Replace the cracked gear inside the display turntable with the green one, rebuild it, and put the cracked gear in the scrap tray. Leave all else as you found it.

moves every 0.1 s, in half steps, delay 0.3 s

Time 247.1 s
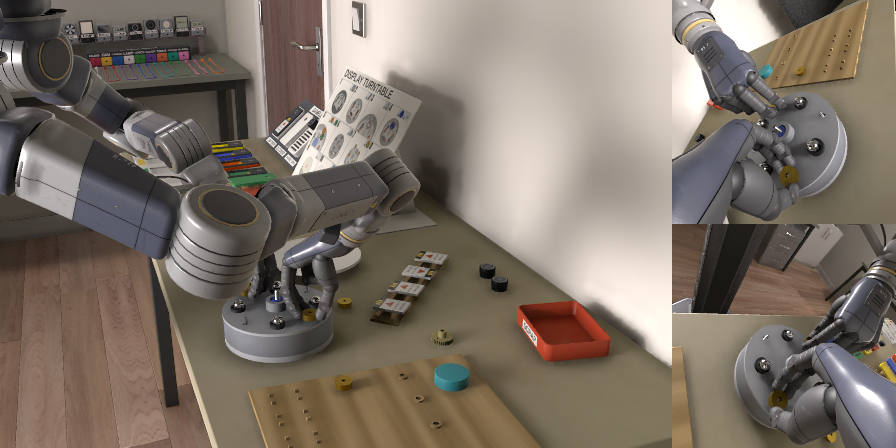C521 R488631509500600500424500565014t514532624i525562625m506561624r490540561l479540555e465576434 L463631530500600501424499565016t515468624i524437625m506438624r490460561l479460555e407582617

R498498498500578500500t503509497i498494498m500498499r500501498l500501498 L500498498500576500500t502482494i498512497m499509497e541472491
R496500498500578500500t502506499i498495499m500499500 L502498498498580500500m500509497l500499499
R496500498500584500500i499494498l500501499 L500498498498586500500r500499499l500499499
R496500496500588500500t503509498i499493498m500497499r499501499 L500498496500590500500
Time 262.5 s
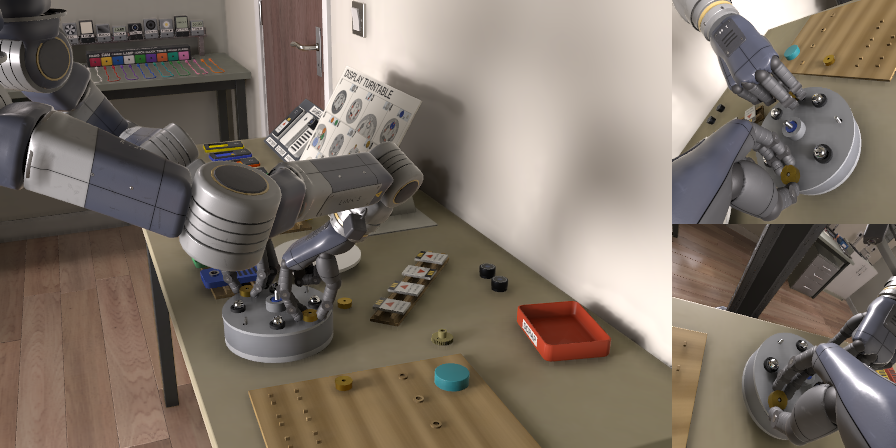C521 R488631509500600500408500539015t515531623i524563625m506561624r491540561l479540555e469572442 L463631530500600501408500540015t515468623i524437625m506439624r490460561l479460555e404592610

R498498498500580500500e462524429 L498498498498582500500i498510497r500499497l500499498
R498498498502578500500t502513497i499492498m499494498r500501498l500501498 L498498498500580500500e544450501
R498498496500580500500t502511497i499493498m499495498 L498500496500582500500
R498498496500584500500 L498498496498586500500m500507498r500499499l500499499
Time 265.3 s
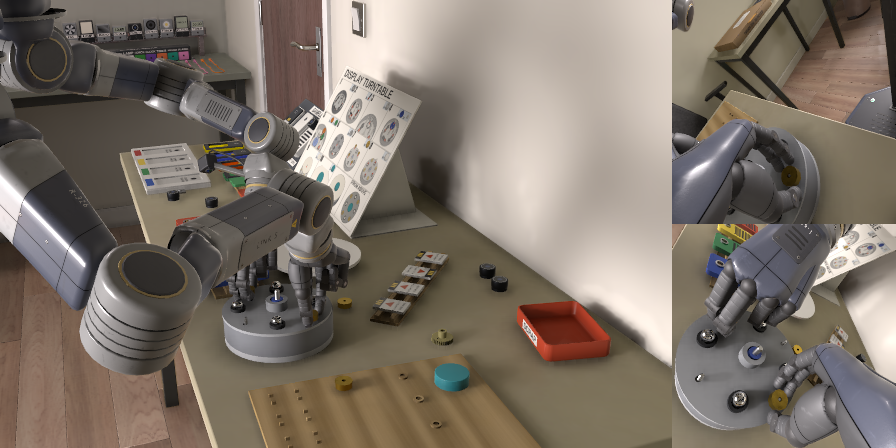C521 R488631508500600499504501600024t515527624i524567625m506567625r490542557l478541552e454579414 L464631530500600501508499600025t516473624i524433625m506434625r490459557l478459552e422569615

R496498502502442502500 L498498500500442498500m500499500e473512510
R498498500502472500500l501500502 L500498500500472498500r500500502l500500502
Rm500501500r500500502l500500502 Lr500500502
Rr500500502l500500502 Lt499501500l500500502
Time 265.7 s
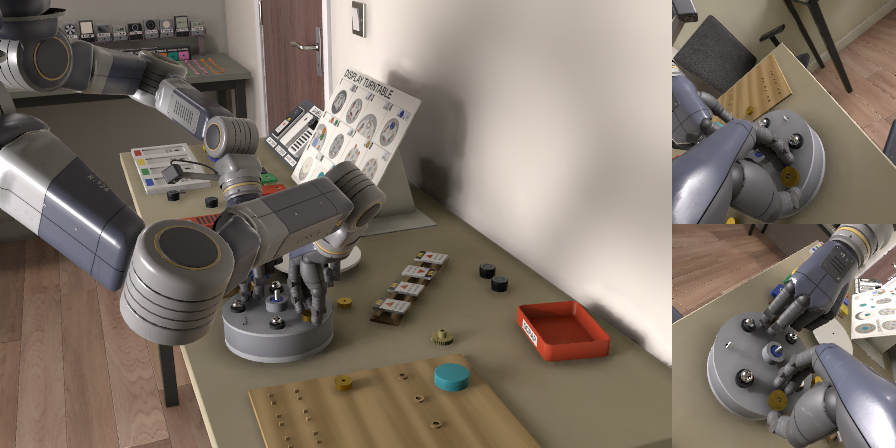C521 R488631509500600500454500589026t515526624i524567625m506567625r490540563l478539555e461577423 L463631530500600500458500591027t516474624i524432625m506432625r490460562l479461556e414569620

Rl500500502 Lr500500502l500500502
Lr500500502
Rt500503500i500496500m500497500l501500502 Lt500496500i500504500m500504500
Ri500495500m500496500 L496500500t500495500m500505500l501500501
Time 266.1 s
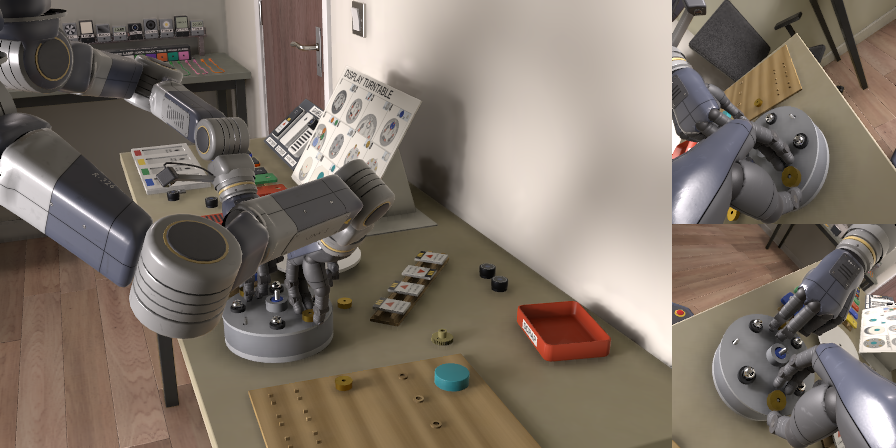C521 R488631508500600501451500587026t515526624i524567625m506568625r490540566l478539558e461577424 L464631530500600500455500589027t515475624i524432625m506432625r490460564l478461558e414569620

R498500498498502500500t500503500i500495500 Lt500495500i500505500m500505500
Rt500503500i500495500m500496500 L496498500t500496500i500505500m500505500
R498500500500504500500t500500501i500499500m500496501 Lt500501500i500503500m500501500
R498500500500510500500t500498500m500496500 Lt501492498i499503499m500503499r500500499l500500499
R498498498500516500500t501507499i499496499m500498499r500500499l500500499 Lt502484494i498507497m500507496r500500497l500500497
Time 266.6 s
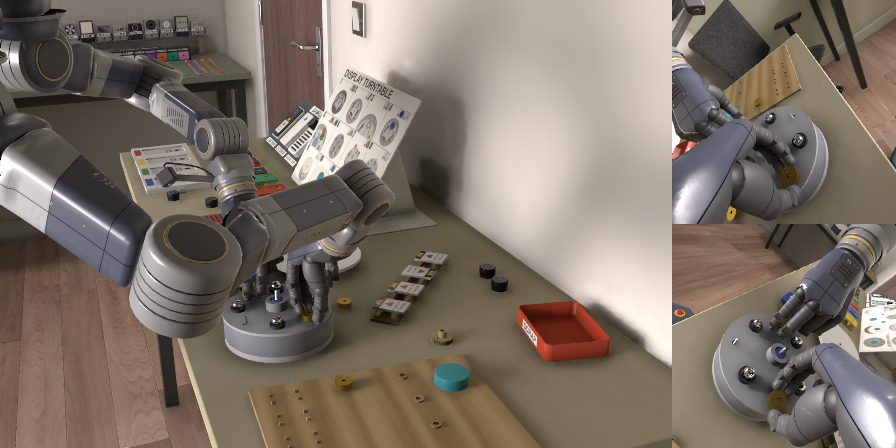C521 R488631508500600500452500588020t515529624i524563626m506565625r490540566l479539560e461577424 L463631530500600500455500589019t515471624i524436625m506437625r490460566l479461560e413569620

R500498498500526500500t502516495i498491497m500496497r500500497l500500497 Lt502478492i498510496m499510495
R500500498500538500500m500495497l501500497 Lr500500497
R498500498500560498500r500500497e475504458 Lt501487497i499509498m500506498r500500497l501499498
R496500498500582498500t502514496i498489497m500494498r500500497l501501497e464512453 Lt502487496m500506498l501499498
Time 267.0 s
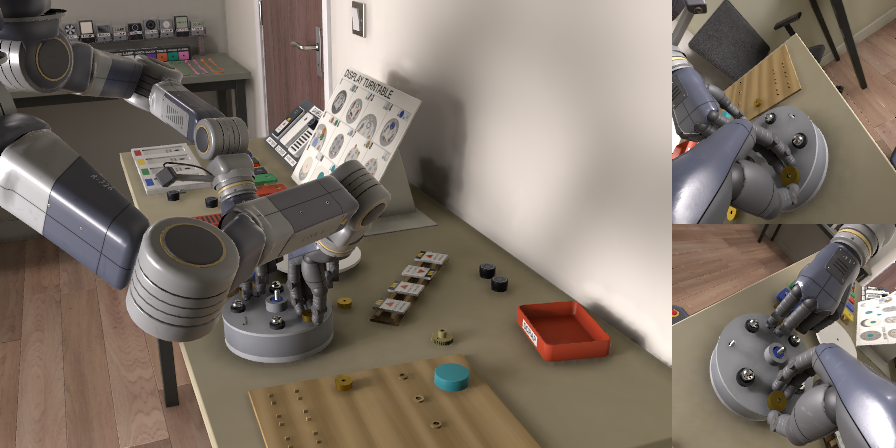C521 R488631508500600500460500592018t515529624i524562626m506562625r490540566l479539559e459578421 L463631530500600500455500589015t515468624i523436625m506439625r490460564l479461558e413569620

R496500496500590500500e446552472 Lr500500497l501499498
R496500498500592500500t502516495m500493497r500500497e443570494 Lr500500497l500500498
R498498498500586500500t503519494i498488496m499491496r500500497l500500498
R498498498500576500500t504521493i498487495l500500498 Lr499499497l500500498
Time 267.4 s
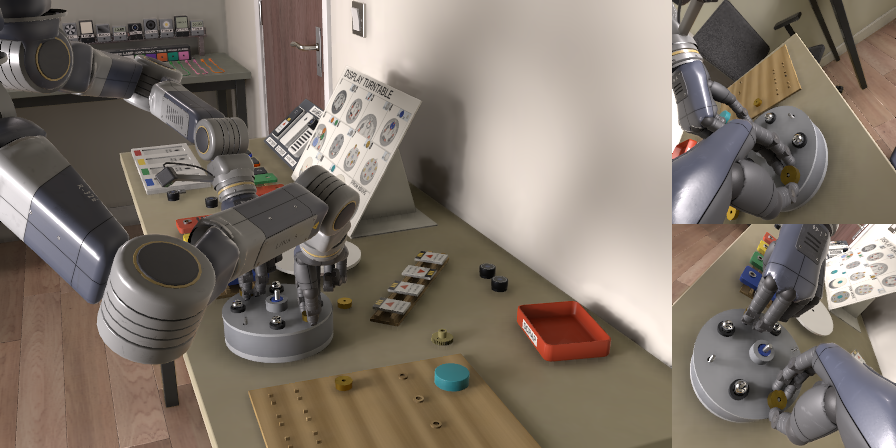C521 R488631508500600499509501600016t514531624i524562626m506561625r490540562l479540555e451583413 L463631530500600500455500589015t515468624i524437625m506439625r491460561l479460555e413569620

R498498498500564500500t505521493r500501497l500500498
R498498498500554500500t505514496i498490497m500494498l500501498
R498498498500546500500t506514496r500501498 Lr500499499l500499499
R498498498500540498500i498491497r500501498
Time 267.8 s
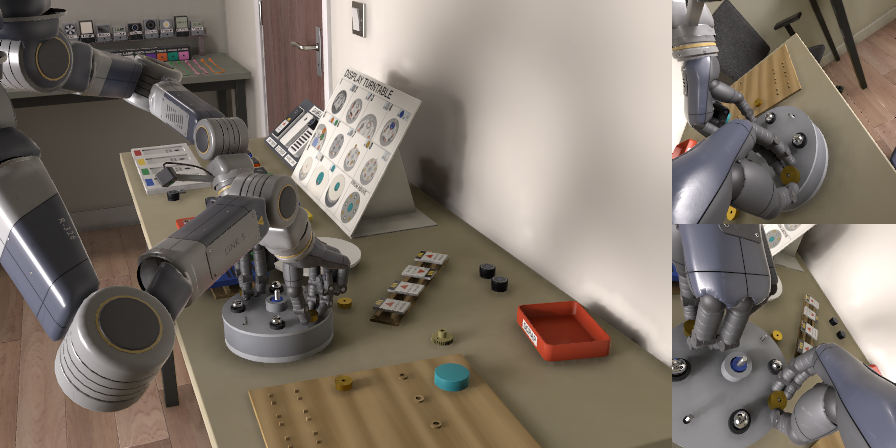C521 R488631508500600500564500577015t512531624i524561625m505561624r490540559l479540553e443594416 L463631530500600500455500589015t515468624i524437626m506439625r490460558l479460553e413569620

R500498498498530498500t506515496i498490497m500493497l500501499
Rt507518494i498489496m500492496r499501499 Lt501486496r500498499l500499499
R500498498500504500500t507520494i497488496m500491496r499502499
Rt508521493m500491496
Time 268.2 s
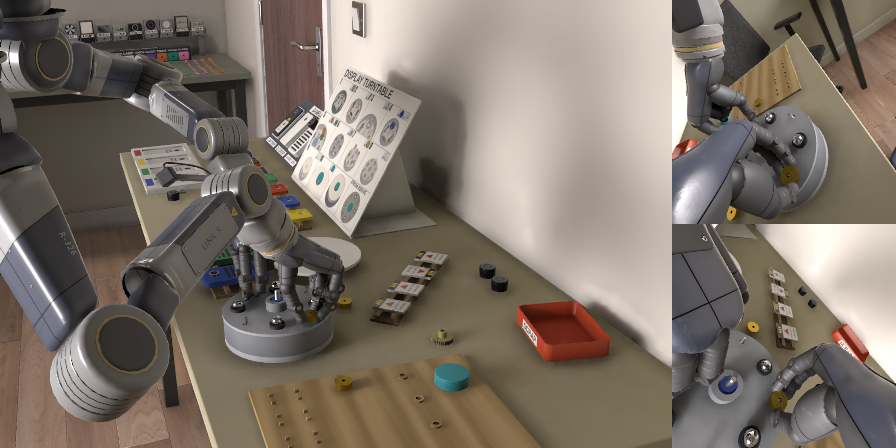C521 R488631508500600500585500552015t512531624i524561626m506562625r490541557l478541551e441599422 L463631530500600500455500589015t515468624i524437626m506439625r490459557l478459552e413569620

hold
hold
Rt506516496i498491497m500493498 Lt501490497i499506498m500504498
Rt502505499i499497499m500498499 L498496498t500497499i500502499m500502499
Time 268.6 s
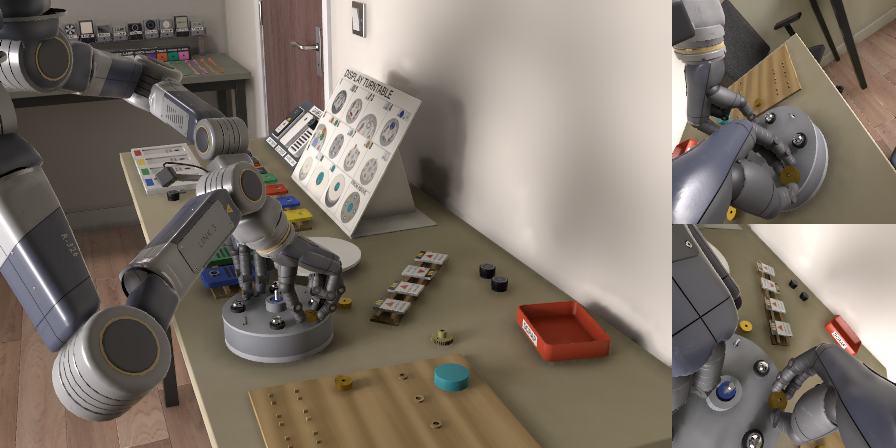C521 R488631508500600500587500549014t512531624i524560626m506561625r490543556l478542550e441599422 L463631530500600500455500589015t514468624i524437626m506439625r490457556l478458551e413569620

R498496498t500499500i500501500m500501500 Lt500501500i500499500m500499500
R498496498t500498500i500502500m500502500 Lt500502500i500498500m500498500
Rt500497500i500503500m500503500 L498496498t500503500i500497500m500497500
Rt500496500i500504500m500504500 Lt500504500i500496500m500496500
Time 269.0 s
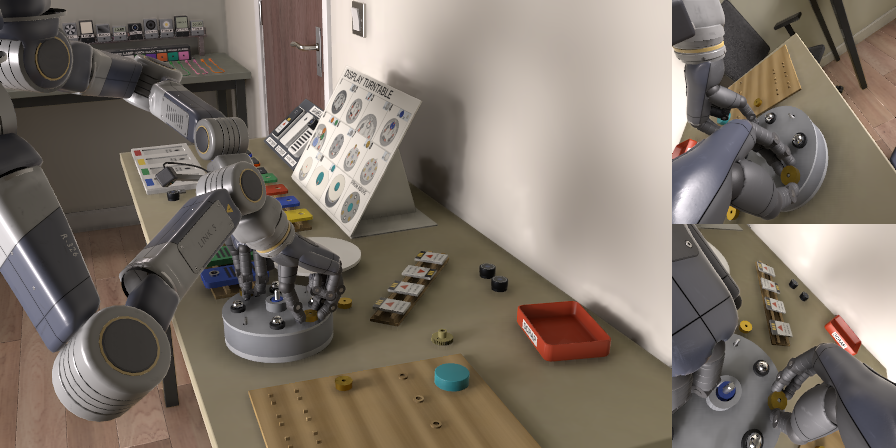C521 R488631508500600500587500549016t512530624i525561626m506562625r490543556l478542550e441599422 L463631530500600500455500589016t514469624i524436625m506438625r490457556l478458551e413569620

Rt501496500i499507500m500505500r500498504l500498504 Lt500504500m500495500r500502504l501502502
Rt502497500l500499503 Lr500501504l500501503
Ri499503499r500498507l501498506 Lt501502500r500502507l501502506
R498496500t502500500r500500504l501499503 L498496500m500499500l500501503
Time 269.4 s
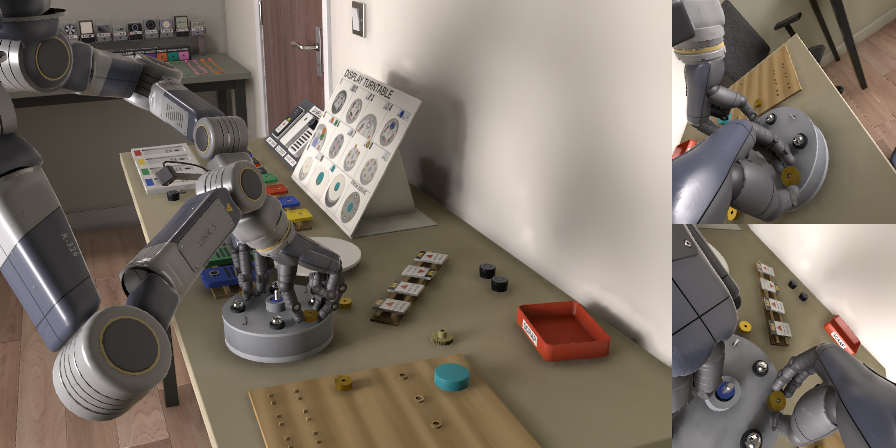C521 R488630508500600500587500549024t512527624i525565626m506566625r490543556l478542551e442599422 L463630530500600500455500589024t514472624i524432626m506435625r490457556l478458551e413569620

R498484498i500499500r500500503l500500502 L498482500r500500504
R500470496500498500500r500500502l500500502 L502466502500498500500r500500502l500501503
R505464482500492500500r500500502 L523462506500490500500r500500502l501501503
R511466465500484500500r500500502e505474465 L545466514500482500500
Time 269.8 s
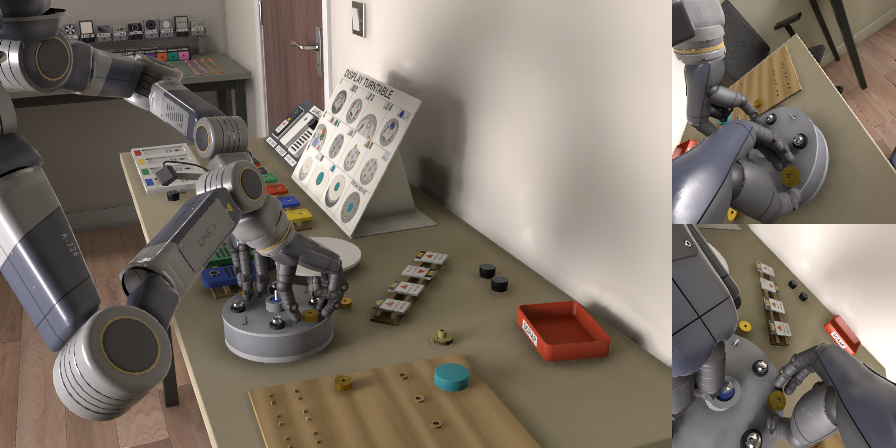C521 R488630508500600500587500549029t514525624i524569625m506568625r490541562l479539556e442599422 L463630530500600500455500589028t515475624i524431626m506432625r490459563l478460556e413568620

R524476444500476500500r500500502l501500502 L568478523500474500500r500500502l500500502
R529488432500470500500 L587490529500468500500e527492488
R530496425500468500500r500499501 L597496532500466500500e533494483
R530502425500468500500 L595500533500466500500e533498481
